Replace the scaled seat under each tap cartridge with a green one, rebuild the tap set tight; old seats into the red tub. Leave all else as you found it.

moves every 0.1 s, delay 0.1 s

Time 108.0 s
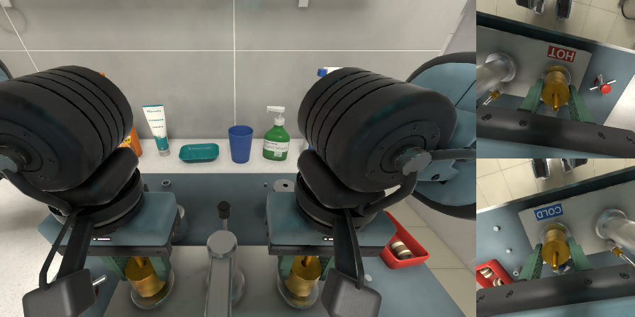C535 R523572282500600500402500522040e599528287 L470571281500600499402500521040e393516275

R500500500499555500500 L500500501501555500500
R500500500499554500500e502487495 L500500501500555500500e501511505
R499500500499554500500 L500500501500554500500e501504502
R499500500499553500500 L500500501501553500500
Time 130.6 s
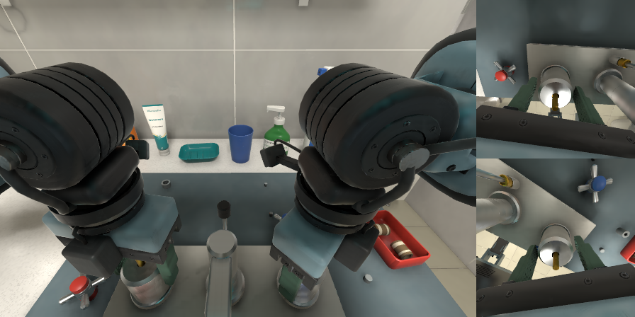C535 R523571281500600500570500571063e600518283 L471570281500600500599500484062e393522278

R500495500e501493497 L500497500
R500485500 L500490500
R500475501500498500500 L499480500
R501469504500492500500 L497471500
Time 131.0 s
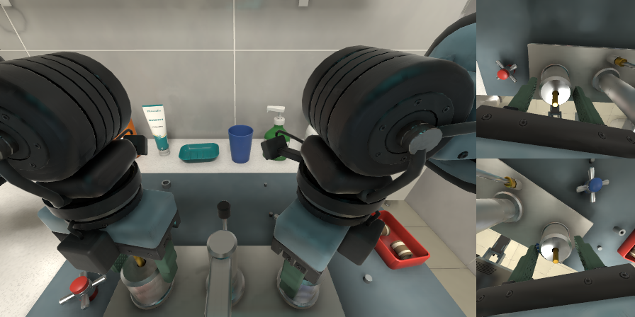C535 R523565282500600500570500572063e600515281 L471566282500600500599500484062e393520277

R501471511500487500500 L492469500
R502481518500484500500 L485474500e489490487
R502493525500483500488 L477484500e482496484
R502504532500483500500 L469497500e474507482
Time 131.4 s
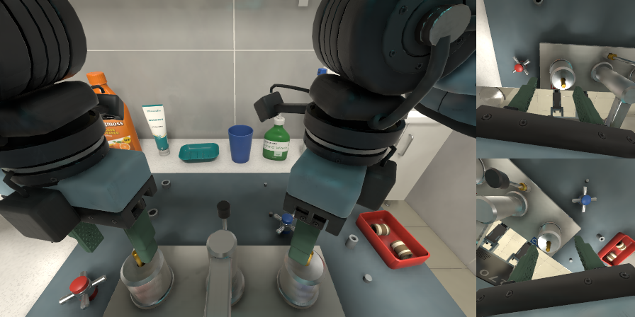C535 R524556289500600500551500586057e599515282 L464555281500600500599500484062e388516272

R502513535500483500500 L465509500500500500488e470515480
R502519533500482500500 L465518500e470520479
R503523530500482500500 L469524500e473520479
R502524527501483500500 L474527500e478522482
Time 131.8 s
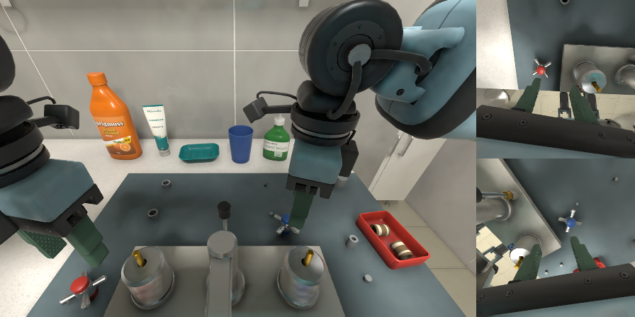C535 R525564304500600499527501596051e598523286 L449562281501600500599499484050e376524263

R502522522501483500500 L481527499e483520486
R501518514501482500500 L489522500e490512491
R500512507501485500500 L495514500e495506495
R500506502 L498506500e499504499
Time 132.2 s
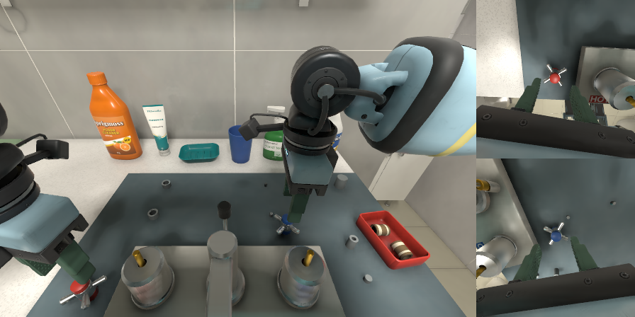C535 R525572310500600500502500600051e597528287 L444571281500600500599500484050e370530258

L500501500
R500499500500500500500
hold
hold
R500510499 L500509500
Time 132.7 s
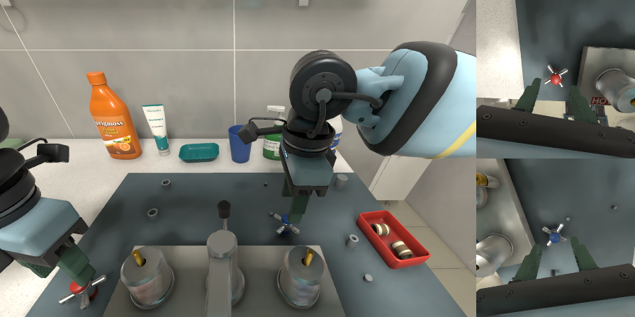C535 R525572311500600500500500600051e597528287 L444571281500600500599500484050e370531258

R501519499 L500519501
R501523499 L500523501
R500522500 L500522500
R500520500 L500519499
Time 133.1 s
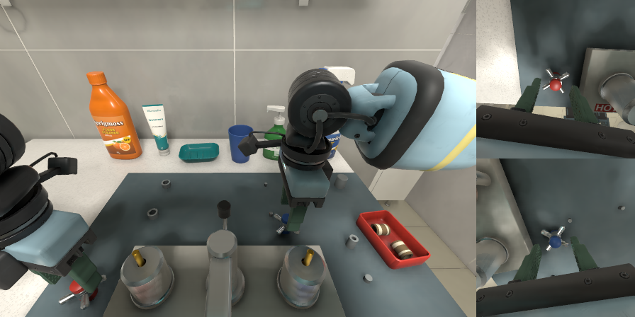C535 R525580310500600500500500600051e598533288 L443579281500600500599500484050e370535258

R500516500 L500515500
R500511501 L500511501
R500508500 L500508500
R500504500
